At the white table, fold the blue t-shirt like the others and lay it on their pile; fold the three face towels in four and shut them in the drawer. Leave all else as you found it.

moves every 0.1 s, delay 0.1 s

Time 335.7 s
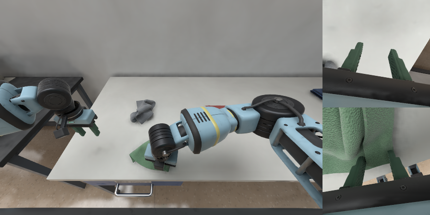C546 R501630288500600500598500479044e576560298 L425606309500600500400500499051e367549259 E500546

R504501500500500501495
R504501500
R503501499500500500495
R503501499
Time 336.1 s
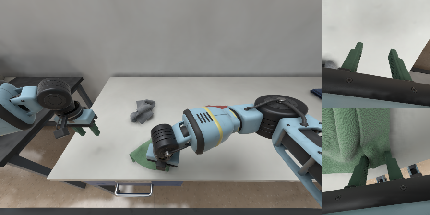C546 R503630288500600500598500479028e578560298 L425606309500600500400500499051e367549259 E500546

R503501499500500500495
R504501499
R504501499500500500495
R503501499
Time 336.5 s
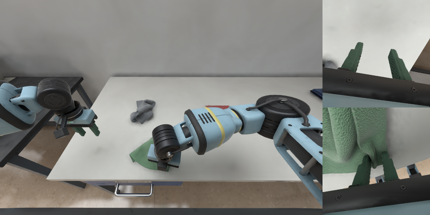C546 R504630287500600500598500479023e579560298 L425606309500600500400500499051e367549259 E500546

R503501499500500500491
R505501499500500500491
R507501499500500500495
R505501499
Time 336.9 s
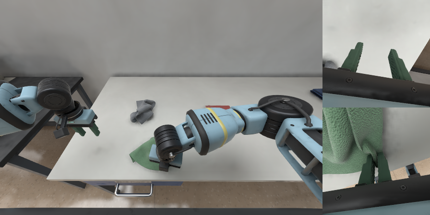C546 R505630287500600500598500479008e580560297 L425606309500600500400500499051e367549259 E500546

hold
hold
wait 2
R502493501
R504485501
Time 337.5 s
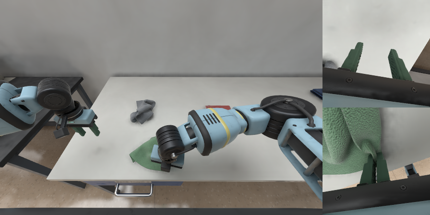C546 R506630287500600500598500479004e581560297 L425606309500600500400500499051e367549259 E500546

R504480502
R504480502
R504481502e504486500
R504482502e504486500
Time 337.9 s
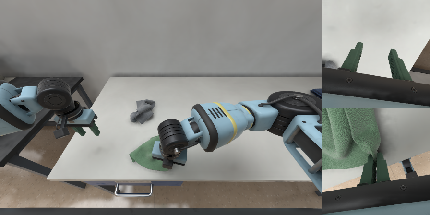C546 R508623288500600500598500478004e584556297 L425606309500600500400500499051e367549259 E500546

R502488501
hold
hold
hold
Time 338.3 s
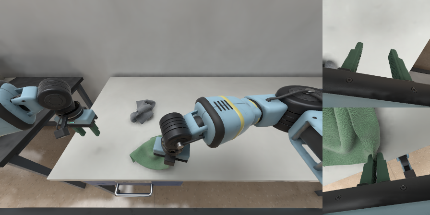C546 R509618288500600500598500478004e585552297 L425606309500600500400500499051e367549259 E500546

R504488505500495500500
R508476509500489500500
R510470512500487500500
R510471512500487500500
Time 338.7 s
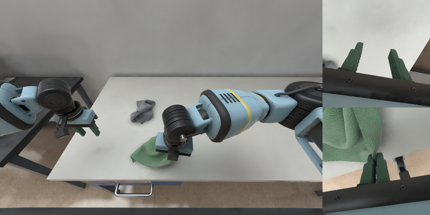C546 R511611291500600500599500488004e587549297 L425606309500600500400500499051e367549259 E500546

R510470512500487500500
R510470512500486500500
R510471512500486499500
R509471511500487499500
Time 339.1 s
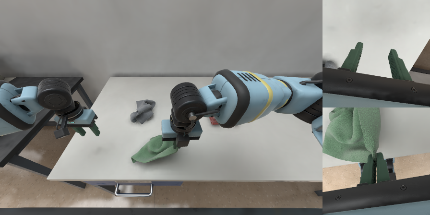C546 R515598296500600500600500508004e592542295 L425606309500600500400500499051e367549259 E500546

R509470512500487500500e509482495
R509471512500486500500
R507472511501485500500
R504473511502485501500
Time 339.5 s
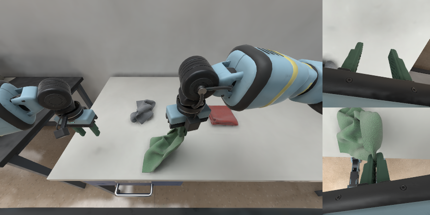C546 R519586301500600500596500528004e595535293 L425606309500600500400500499051e367549259 E500546

R503474511502485501500
R503474511502485501500
R502474510503485501500
R502474511503485501500
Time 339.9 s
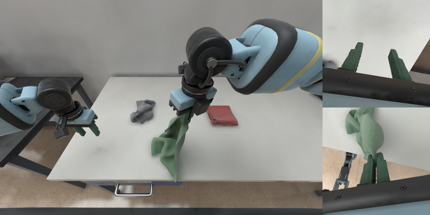C546 R520574306498600503588500548004e597530292 L425606309500600500400500499051e367549259 E500546

R502474510502484501500
R502475510502485501500
R502474511503485501500
R502474511503484501500
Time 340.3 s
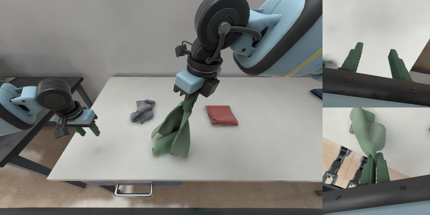C546 R521562311495600506573499568004e597526291 L425606309500600500400500499051e367549259 E500546

R502474510502484501500e499488497
R502474510502485501500e501488496
R502474510502485502500e500485495
R502474510502485501500e500483494
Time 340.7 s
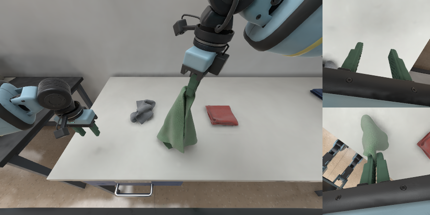C546 R522552314492599507558499582004e597522290 L425606309500600500400500499051e367549259 E500546

R502473511503485501500e498484495
R502474510503484501500e497489497
R502475510502484501500e497488496
R502474510502485501500e497484494
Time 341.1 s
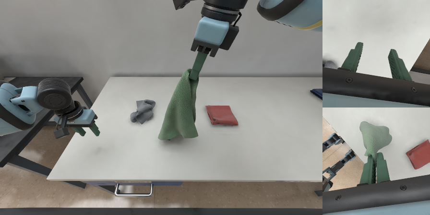C546 R523539319488599508535496594004e595514287 L425606309500600500400500499051e367549259 E500546

R502474510503485501500e495484495
R502476509502486501500e495487496
R501485506501491501500e497492497
R500495503
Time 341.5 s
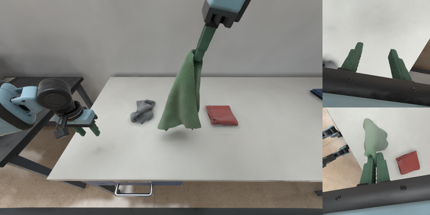C546 R524530323485599508518494598004e594510286 L425606309500600500400500499051e367549260 E500546

hold
hold
hold
hold
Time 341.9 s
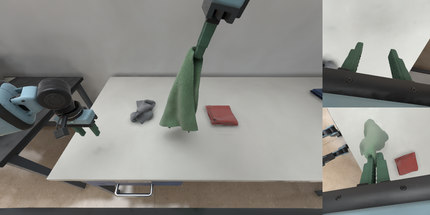C546 R524530323485599508517494598004e593509286 L425606309500600500400500499051e367549259 E500546

hold
R494500499499505501500
R488500498498512501500
R484501497498515501500
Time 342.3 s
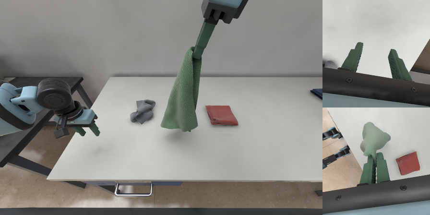C546 R522530323485598508523495597004e593508286 L425606309500600500400500499051e367549259 E500546

R484501497498515501500
R485501497498515501500
R485501497498515502500
R485501497498515502500
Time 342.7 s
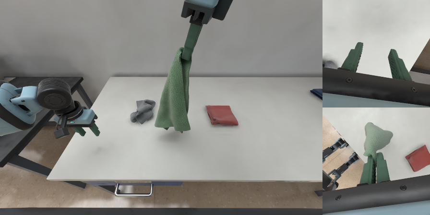C546 R516530322485599509544499590004e588506287 L425606309500600500400500499051e367549259 E500546

R485501497497516502500
R485501497497515501500
R485501497498515501500
R484500497498515501500
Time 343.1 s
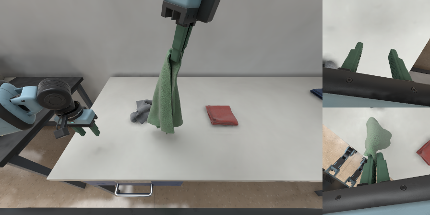C546 R509531320485599508563503578004e584505287 L425606309500600500400500499051e367549259 E500546

R485500498498515502500
R485501498497516502500
R485501497497516501500
R484501497498515501500
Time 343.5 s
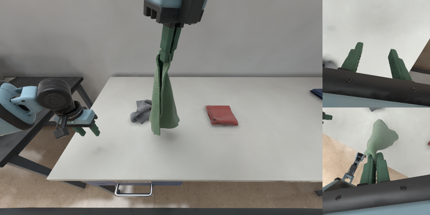C546 R503531319485598508579507561004e579503287 L425606309500600500400500499051e367549259 E500546

R485501497498515501500
R485501497498515501500
R485501497498515502500
R485501497498515502500e489493497
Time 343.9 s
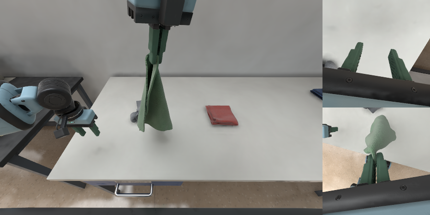C546 R496531318485599509590510542004e573501287 L425606309500600500400500499051e367549259 E500546

R485501498497515501500
R484500497497515501500
R485501497498515501500
R485501497498515502500
